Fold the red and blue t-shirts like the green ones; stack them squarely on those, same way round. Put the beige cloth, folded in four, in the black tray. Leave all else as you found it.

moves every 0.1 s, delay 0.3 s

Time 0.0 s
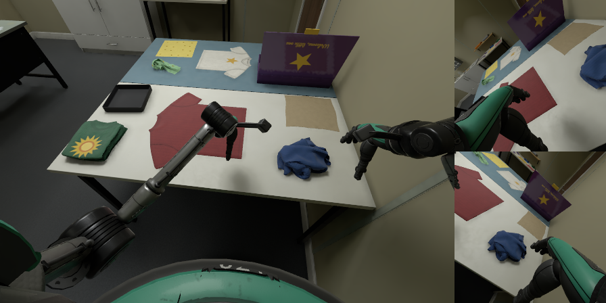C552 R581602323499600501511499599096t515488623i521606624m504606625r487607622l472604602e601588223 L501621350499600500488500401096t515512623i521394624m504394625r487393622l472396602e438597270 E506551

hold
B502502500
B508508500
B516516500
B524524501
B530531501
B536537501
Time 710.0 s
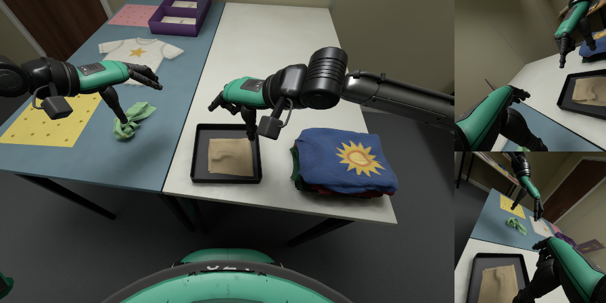C558 R502583322482597514421478558072t515488623i515606624m506544575r490541566l479539560e609549271 L446582335521595523435531430096t515512623i521396625m504394625r487394621l472398603e372544239 E500551

R527489511503505503500 L497496501501499499500
R527490511503505503500 L498496500501499499500
R526491510503504503500 L498496500501499499500
R526492510503504503500 L498496501501499499500
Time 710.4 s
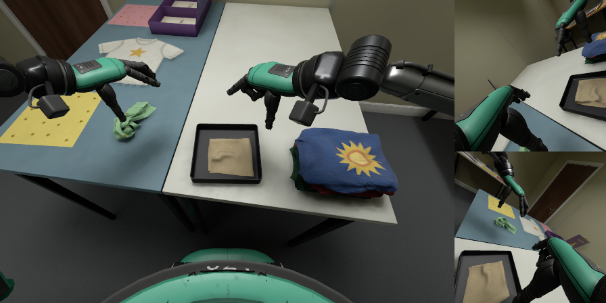C558 R512577327477595519427470562072t515488623i515606624m506544575r490541566l479539560e616545263 L445580336522594525437533430096t515512623i521396625m504394625r487393621l472396602e372542238 E500551

R525494509503504503500 L498497501501499499500
R524495509503504503500 L498497501501499499500
R522496508503503502500 L499497500
R520497507502503502500 L499497500501499500500
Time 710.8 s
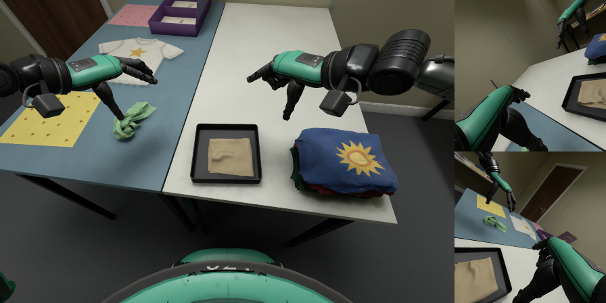C558 R523573331475593525433465565072t515488623i515606624m506544575r490541566l479539560e620541254 L444579336523594527438535430096t515512623i521396625m504394625r487393621l472396602e371539237 E500551

R518499506502503502500 L499498500
R516500506501503502500 L499498500500499499500
R510500504 L499499500500500499500
hold
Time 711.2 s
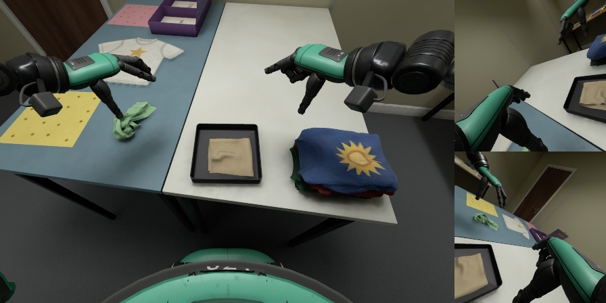C558 R533571335472591530438459567072t515488623i515606624m506544575r490541566l479539560e624538246 L443578336524593528440537429096t515512623i521396625m504394625r487393621l472396602e371537236 E500551

hold
R500499499
hold
hold
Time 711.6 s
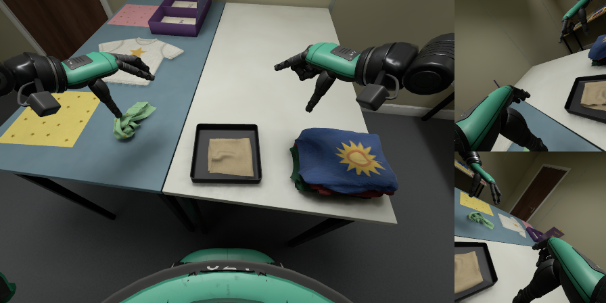C558 R536571336472591531440458568072t515488623i515606624m506544575r490541566l479539560e624537245 L443577337524593529440537429096t515512623i521396625m504394625r487393621l472396602e371537236 E500551

R500500500
hold
hold
hold
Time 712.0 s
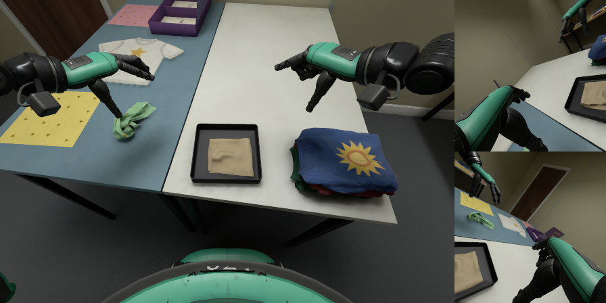C558 R536571336472591531440458568072t515488623i515606624m506544575r490541566l479539560e624537245 L443577337524593529440537429096t515512623i521396625m504394625r487393621l472396602e371537236 E500551

hold
hold
hold
hold
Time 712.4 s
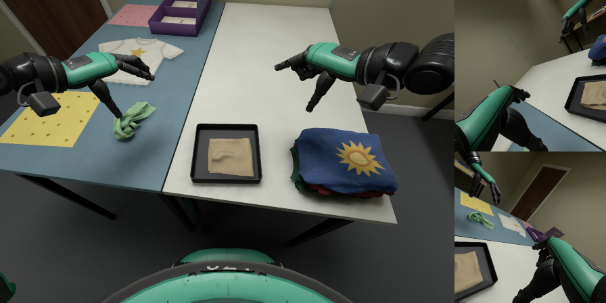C558 R536571336472591531440458568072t515488623i515606624m506544575r490541566l479539560e624537245 L443577337524593528440537429096t515512623i521396625m504394625r487393621l472396602e371537236 E500551

hold
hold
hold
hold
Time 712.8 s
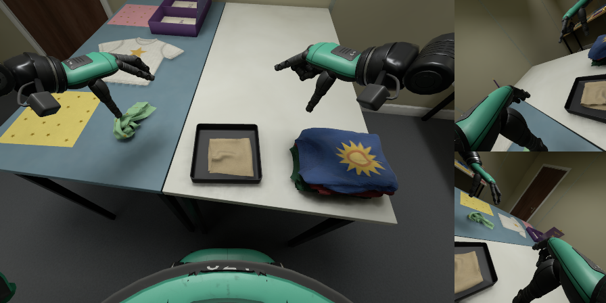C558 R536571336472591531440458568072t515488623i515606624m506544575r490541566l479539560e624537245 L443577337524593529440537429096t515512623i521396625m504394625r487393621l472396602e371537236 E500551

done
